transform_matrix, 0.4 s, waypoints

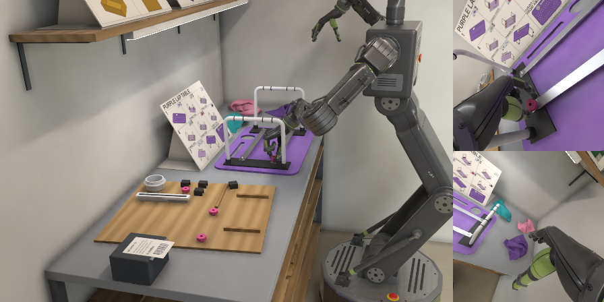R 353 -345 410, -1 0 -100, 100 -1 -1, 96, tips 15 -12 123, 21 106 124, 4 106 125, -13 107 122, -28 104 102. L 408 234 42, -2 14 -99, -99 -12 0, 6, tips -3 -32 124, 32 -61 125, 6 -45 70, -10 -41 62, -21 -40 56. Base. Camera -176 1846 742, 41 -84 -36, -91 -42 -5
right matrix: 0.006 1.000 -0.008 0.353 1.000 -0.006 0.000 -0.345 0.000 -0.008 -1.000 0.410; gripper: 0.096; thumb: 0.015 -0.012 0.123; index: 0.021 0.106 0.124; middle: 0.004 0.106 0.125; ring: -0.013 0.107 0.122; little: -0.028 0.104 0.102
left matrix: 0.118 -0.993 -0.018 0.408 -0.983 -0.119 0.141 0.234 -0.142 0.001 -0.990 0.042; gripper: 0.006; thumb: -0.003 -0.032 0.124; index: 0.032 -0.061 0.125; middle: 0.006 -0.045 0.070; ring: -0.010 -0.041 0.062; little: -0.021 -0.040 0.056
base: 0.000 0.000 0.000

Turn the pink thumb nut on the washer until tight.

right matrix: 0.006 1.000 -0.009 0.353 1.000 -0.006 -0.001 -0.345 -0.001 -0.009 -1.000 0.410
left matrix: 0.117 -0.993 -0.018 0.408 -0.983 -0.119 0.141 0.234 -0.142 0.001 -0.990 0.042; gripper: 0.020; thumb: 0.015 -0.022 0.124; index: 0.016 -0.070 0.125; ring: -0.010 -0.041 0.061; little: -0.021 -0.041 0.056
